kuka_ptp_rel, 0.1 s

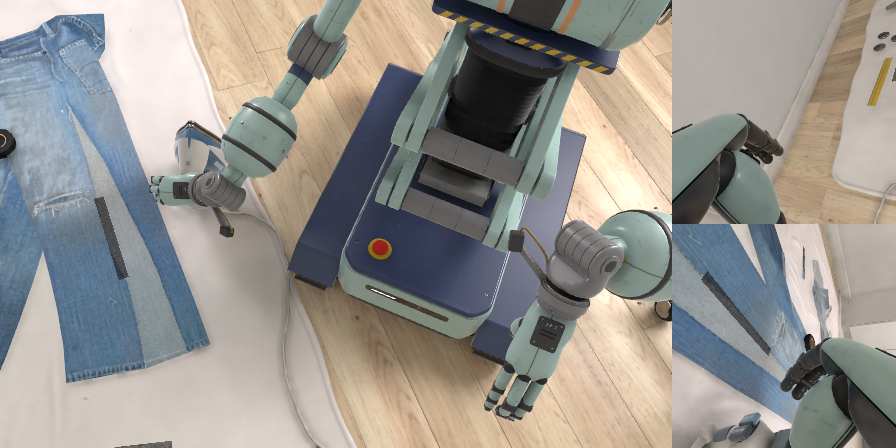R joints -2 17 4 66 -32 -77 56, 282 -527 150, -57 -24 -79, 45 -89 -5, 68, tips 15 5 125, 21 89 125, 4 89 126, -13 89 122. L joints 31 33 -42 120 19 -91 50, 510 152 474, 0 0 -100, -100 0 0, 96, tips 15 12 123, 21 -106 124, 4 -106 125, -13 -107 122. Torso joints 15. Camera 886 -38 1347, -49 -12 -87, -38 92 9

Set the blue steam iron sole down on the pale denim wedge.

R: PTP_REL {A1 0.99, A2 -0.09, A3 -2.27, A4 -2.27, A5 -1.03, A6 0.77, A7 -2.30}
R: GRIP(68.2)
